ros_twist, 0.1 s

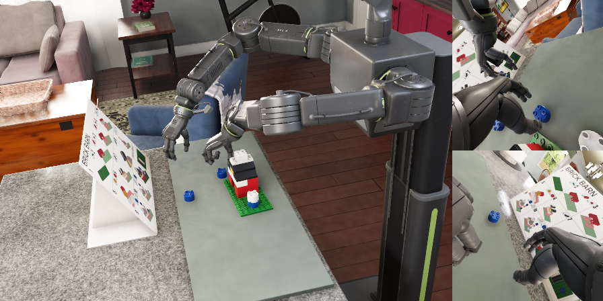R 610 -195 91, 0 0 -100, 80 60 0, 45, tips 13 11 104, 20 68 105, 5 68 105, -8 34 56, -18 33 50. L 491 -137 67, 0 1 -100, -85 52 0, 45, tips 12 -11 104, 20 -68 105, 5 -68 105, -8 -34 55, -17 -33 50. Base. Camera 670 1156 853, -13 -86 -50, -97 21 -9

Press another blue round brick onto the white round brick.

right_twist: {linear: {x: 0.000, y: 0.000, z: 0.000}, angular: {x: 0.00, y: 0.00, z: 0.00}}
right_gripper: {position: 0.045}
right_thumb: {thumb_x: 0.000, thumb_y: 0.000, thumb_z: 0.000}
right_index: {index_x: 0.000, index_y: 0.000, index_z: 0.000}
right_middle: {middle_x: 0.000, middle_y: 0.000, middle_z: 0.000}
right_ring: {ring_x: 0.000, ring_y: 0.000, ring_z: 0.000}
right_little: {little_x: 0.000, little_y: 0.000, little_z: 0.000}
left_twist: {linear: {x: -0.010, y: 0.000, z: -0.070}, angular: {x: 0.00, y: 0.00, z: 0.00}}
left_gripper: {position: 0.045}
left_thumb: {thumb_x: 0.000, thumb_y: 0.000, thumb_z: 0.000}
left_index: {index_x: 0.000, index_y: 0.000, index_z: 0.000}
left_middle: {middle_x: 0.000, middle_y: 0.000, middle_z: 0.000}
left_ring: {ring_x: 0.000, ring_y: 0.000, ring_z: 0.000}
left_little: {little_x: 0.000, little_y: 0.000, little_z: 0.000}
cmd_vel: {linear: {x: 0.000, y: 0.000}, angular: {z: 0.00}}
